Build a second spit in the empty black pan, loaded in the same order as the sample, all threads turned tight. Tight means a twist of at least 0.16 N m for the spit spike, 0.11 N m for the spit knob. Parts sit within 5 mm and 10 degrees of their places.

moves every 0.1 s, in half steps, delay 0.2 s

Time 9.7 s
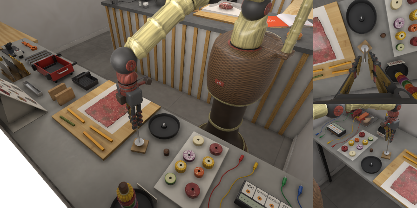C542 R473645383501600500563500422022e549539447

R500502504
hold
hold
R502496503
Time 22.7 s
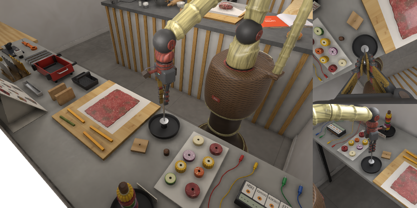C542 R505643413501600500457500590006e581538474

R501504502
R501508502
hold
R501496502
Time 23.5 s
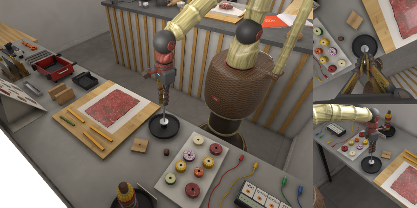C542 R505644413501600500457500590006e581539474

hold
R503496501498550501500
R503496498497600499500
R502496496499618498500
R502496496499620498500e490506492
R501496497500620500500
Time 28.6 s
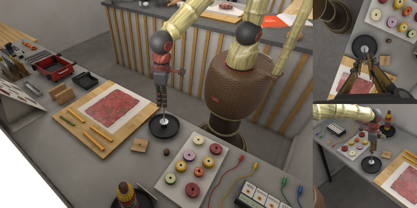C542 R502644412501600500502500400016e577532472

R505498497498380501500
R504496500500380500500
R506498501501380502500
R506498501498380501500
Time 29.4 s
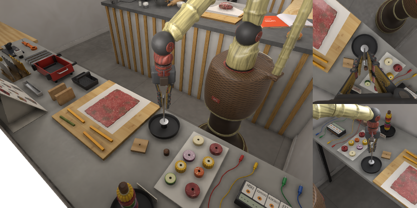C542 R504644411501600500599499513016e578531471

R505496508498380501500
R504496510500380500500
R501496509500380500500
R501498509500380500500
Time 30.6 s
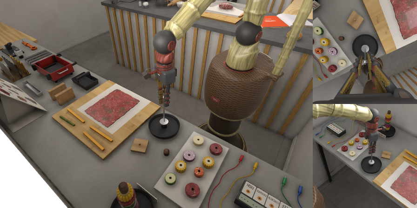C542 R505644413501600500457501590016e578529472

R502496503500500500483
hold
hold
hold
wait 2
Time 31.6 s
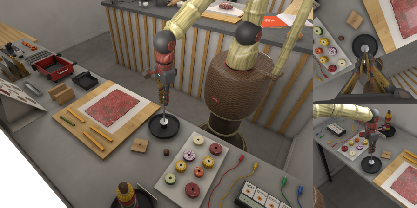C542 R505644413501600500457501590007e578529472

R502496499500526500500
R502496496500574500500
R501496494500608500500
R501496494500620500500
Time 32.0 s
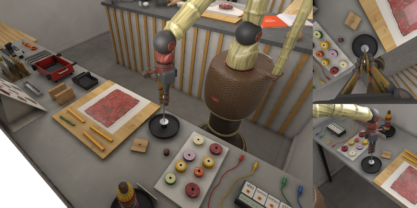C542 R505644413501600500471500596006e578529472

R500496496500622500500
R498496497500622500500
R496496498499620498500
R496496498499620498500
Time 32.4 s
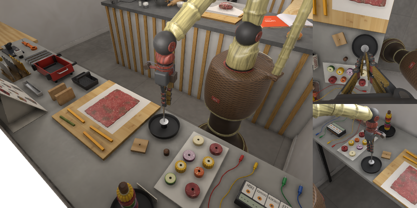C542 R505644411501600500555500583006e578529471

R496496500500622500500
R495496503500620500500
R495496503499620498500
R496496505499620498500
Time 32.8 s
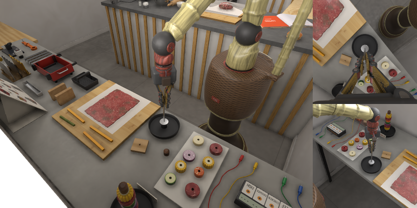C542 R503644410501600500600499498006e577529470

R497496507500622500500
R498496508500622500500
R500496507499620498500
R501496509499620498500
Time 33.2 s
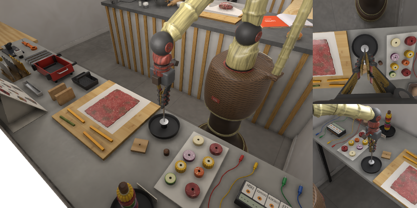C542 R502644411500600500569500427006e576528470

R504496510499620498500
R505496508499620498500
R505496508499620498500
R507496507499622498500
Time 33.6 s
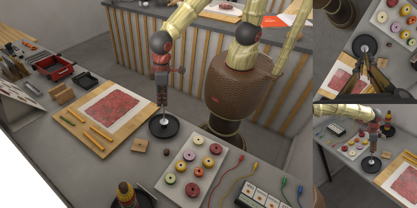C542 R502644412501600500487500401006e576528471

R509496506499622498500
R509496504499620498500
R509496504499620498500
R510496501499620498500
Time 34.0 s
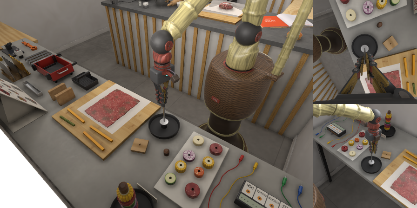C542 R503644414500600500409500459006e576527471

R509496499499620498500
R509496499499620498500
R508496497499594498500
R504496500499546498500
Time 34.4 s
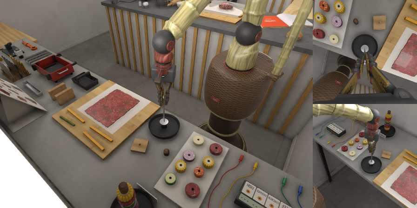C542 R504644414500600500406500535006e577526471

R503496501499512498500
hold
hold
R503496501500500500510
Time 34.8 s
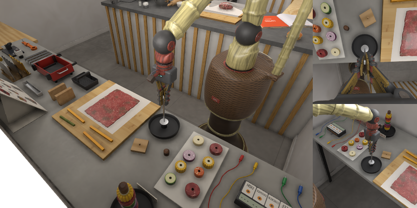C542 R505644414501600500422501563006e577526471

hold
hold
hold
hold
hold
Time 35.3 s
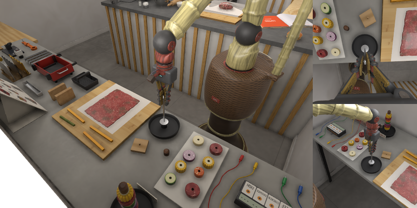C542 R505644413501600500422500563013e577526471

R498496504500472500500
R496496505500424500500
R494498506498392501500
R494498506500382500500
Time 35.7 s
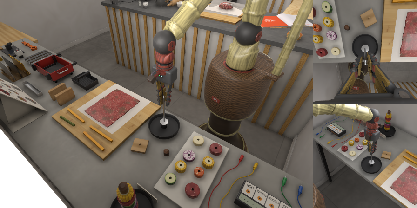C542 R505644413501600500413500550016e577526471

R495496503500380500500
R496496500500380500500
R494498499500380500500
R496498498500380500500
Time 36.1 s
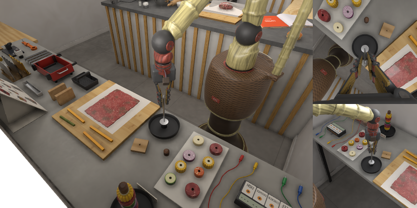C542 R503644414501600500403501476016e576526471

R496496498500380500500
R499496498500378500500
R501496497500378500500
R502498496498380501500
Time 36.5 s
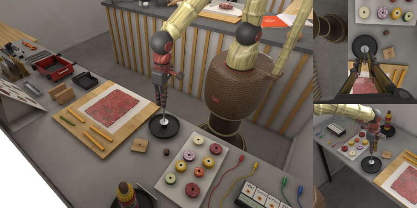C542 R502644413501600500458500409016e575526470

R502496496498380501500
R503496498500380500500
R504496500500380500500
R506498499500380500500
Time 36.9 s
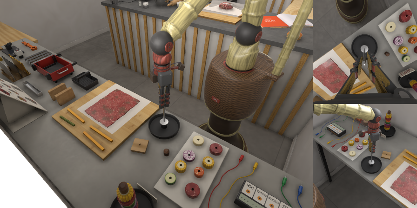C542 R502644411501600499545499411016e575526470

R507498500500380500500
R507498503500380500500
R505496504498380501500
R505496504498380501500
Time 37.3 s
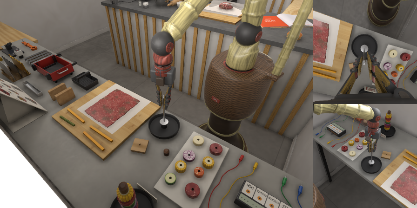C542 R504644411501600500598499479016e575525469

R506496506501380502500
R507498507501380502500
R505496508500380500500
R504496510500380500500
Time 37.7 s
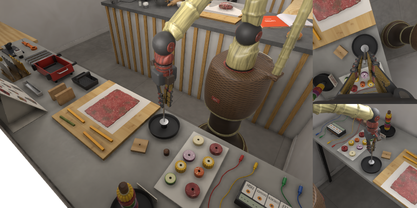C542 R505644411501600500577499563016e576525469

R501496509500380500500
R499496510500380500500
R500496507500406500500
R500498504498454501500
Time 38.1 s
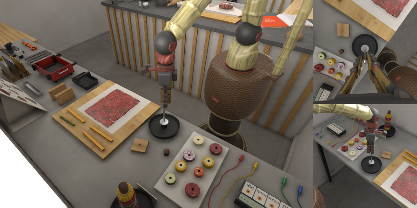C542 R505644412501600500488500599016e576524470

Re508548509
R500496504500498500500
hold
hold
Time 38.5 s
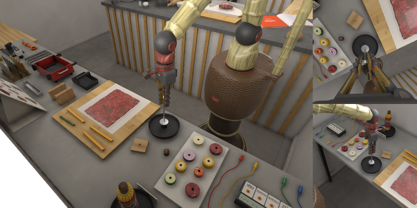C542 R505644413500600500457500590016e576524470

R501498502499502498483
hold
R500496504500500500500
hold
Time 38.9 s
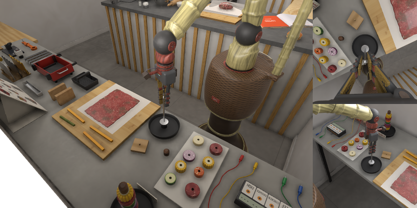C542 R505644413501600500457501590016e576524470

hold
hold
hold
hold
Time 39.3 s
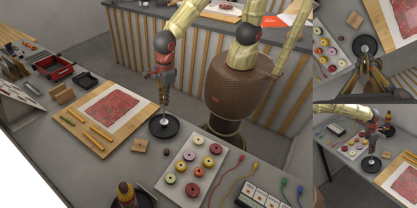C542 R505644413501600500457501590007e576524470

hold
hold
R503496501500526500500
R505496497500574500500
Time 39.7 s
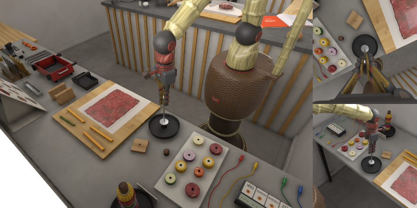C542 R505644413501600500457500590006e576524470

R504498495500608500500
R503498493500620500500
R501498494499622498500
R500498496499622498500
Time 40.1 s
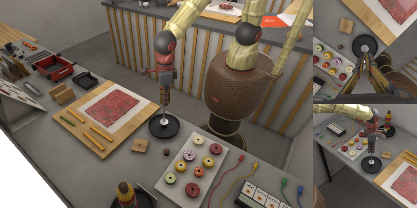C542 R505644412501600500502500600006e576524470

R498498497499622498500
R496498498499620498500
R496498498499620498500
R496498500500622500500
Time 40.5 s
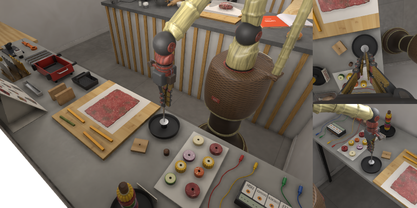C542 R504644411501600500586499551006e575524469

R496498500500622500500
R495498503499622498500
R496498505497622499500
R497498507500622500500
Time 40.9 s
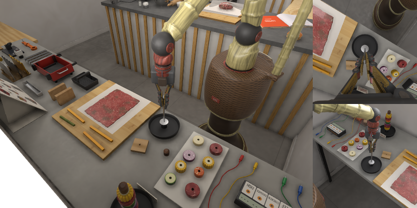C542 R503644411501600500597499476006e574524468

R498498508500620500500
R498498508500620500500
R501498509500620500500
R504498510500620500500
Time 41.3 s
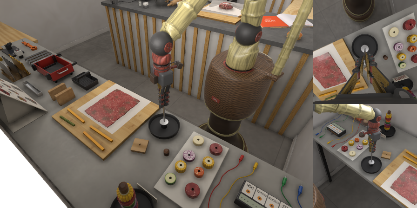C542 R502644412501600500541500409006e574524469

R504498510499622498500
R505498508499622498500
R507498507500620500500
R509498506500620500500
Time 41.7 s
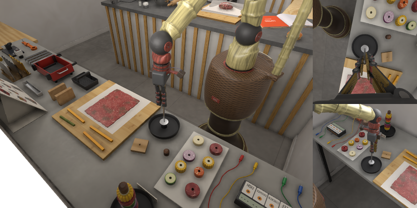C542 R502644413501600500454500411006e574523469

R508498505500620500500
R509496504500620500500
R510496501499620498500
R510496501499620498500
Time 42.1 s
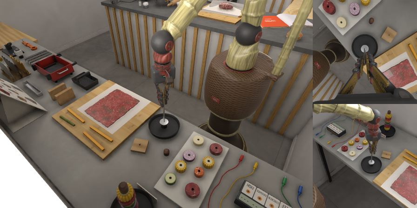C542 R503644414501600500400501491006e575522470

R507496500500594500500
R506496501500546500500
R504496502499512498500
hold
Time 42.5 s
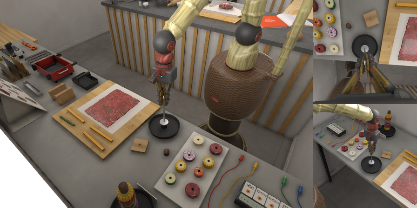C542 R504644414500600500419500558006e576522470

hold
R504496502500500500510
hold
hold
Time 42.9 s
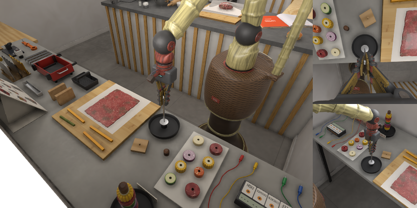C542 R505644414501600500422501563006e576522470

Re493518497
hold
hold
hold
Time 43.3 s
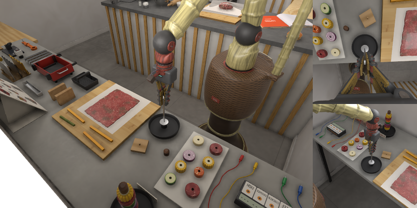C542 R505644414501600500422501563009e576522470

hold
R497498502500472500500
R495498503500424500500
R493496504500392500500
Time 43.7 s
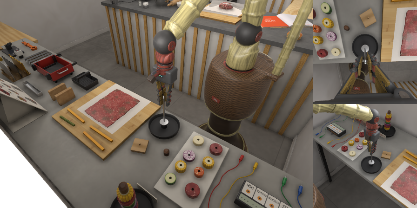C542 R505644413501600500421501561016e576523470

R495496503500382500500
R495496503498380501500
R495498503498380501500
R496496500500380500500
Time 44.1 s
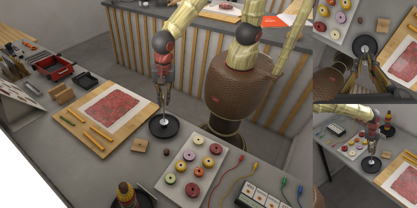C542 R504644413501600500401501487016e575523470

R496496498500378500500
R496498498500378500500
R499498498500380500500
R501496497500380500500
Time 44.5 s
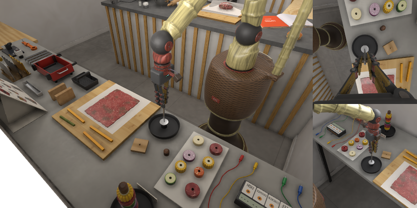C542 R502644413501600500449500414016e574523469

R501496497498380501500
R502496496498380501500
R503496498500380500500
R505498497501380502500
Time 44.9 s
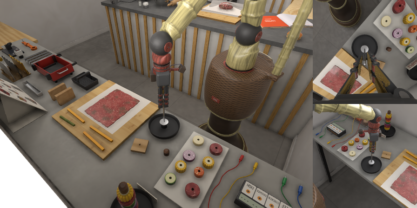C542 R502644412501600499535499406016e574523469

R506498499498380501500
R507496500500380500500
R507496503500380500500
R507498503500380500500
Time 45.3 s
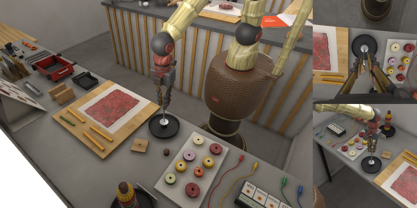C542 R503644411501600500595499468016e574523468

R506498506498380501500
R506496506498380501500
R505496508500380500500
R503496508500378500500
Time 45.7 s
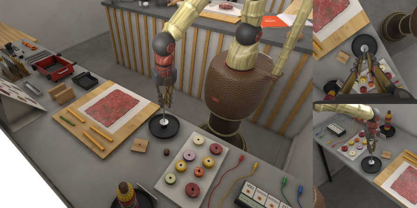C542 R505645411501600500584499554016e575522469

R503496508498380501500
R501496509498380501500
R502496511501380502500
R501496509501406502500
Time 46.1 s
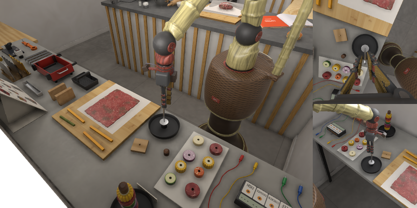C542 R505644412501600499510500599016e575522469

R500496504500454500500
hold
hold
hold
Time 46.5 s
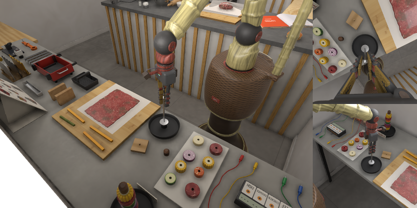C542 R505644413501600500458500591016e575521470

hold
R502498503500500500483
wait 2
R499496503
hold
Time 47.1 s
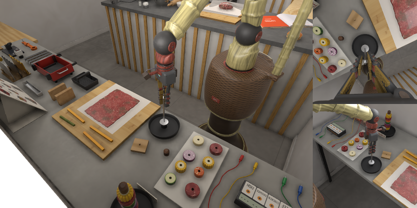C542 R505644413501600500457500590016e575522469

hold
Re504520502
Re504520502
hold
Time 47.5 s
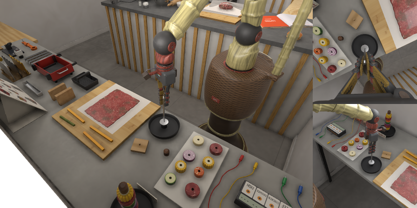C542 R505645413501600500457500591007e575522469

hold
R500496500498508501500
R502496499498550501500
R504496495498594501500
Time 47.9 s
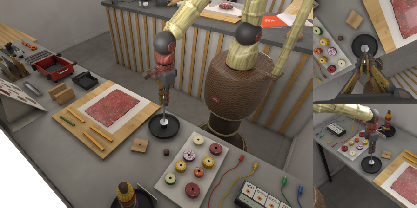C542 R505645413501600500457500590006e576523470

R501496494500616500500
R501496494499620498500
R500496496497620499500
R498496497498620501500
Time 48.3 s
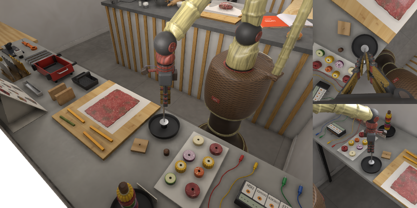C542 R505645412501600500525499597006e576523469

R496496498500620500500
R496496498499620498500
R496496500499622498500
R494496501500622500500
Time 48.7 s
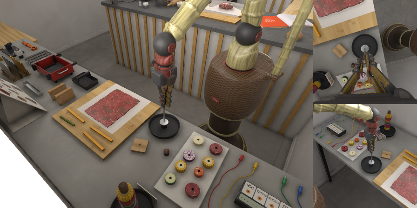C542 R504645411501600500591499541006e575523468

R495496503500620500500
R496496505499620498500
R497496507499620498500
R498496508500620500500
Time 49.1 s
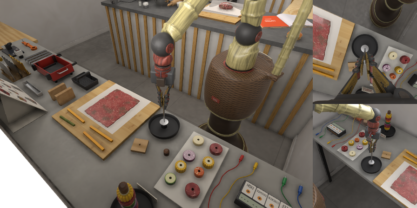C542 R503645411501600500594499465006e574524468

R499496510500622500500
R501496509500622500500
R504496510500620500500
R504496510500620500500
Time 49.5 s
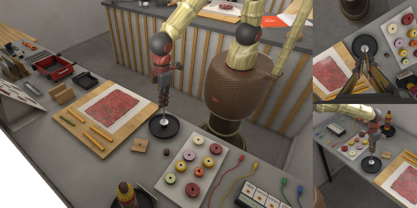C542 R502645412501600500531500405006e573523469

R505496508500620500500
R507496507500620500500
R509496506499620498500
R510496505499620498500
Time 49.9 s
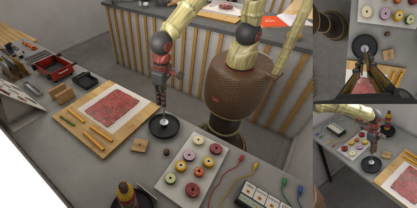C542 R502645413501600500436500423006e574523469

R509496504499622498500
R510496501499622498500
R510496501499620498500
R509496499499612498500
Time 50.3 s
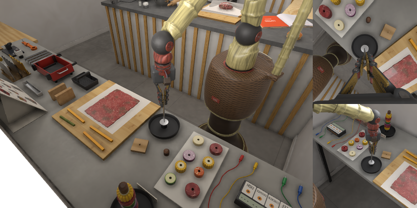C542 R504645414501600500400501503006e575522470

R506496499500570500500
R504494500500526500500
hold
hold
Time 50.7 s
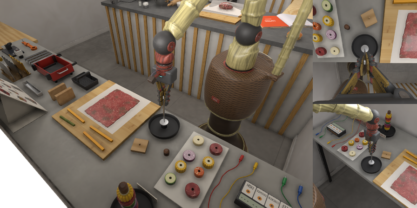C542 R505645414500600500421500561006e575522470

R501494502499498498540
R501494502499498498540
R503494501500498500540
R503494501500498500540
